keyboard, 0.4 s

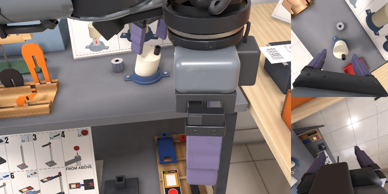R 42 230 227, 0 100 0, -12 0 -99, 94. L -14 294 615, -21 96 18, 65 1 76, 80. Base. Camera 409, -5 60 80, 100 8 0

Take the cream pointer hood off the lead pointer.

L> d7 f1 w1 i2 q2 j2
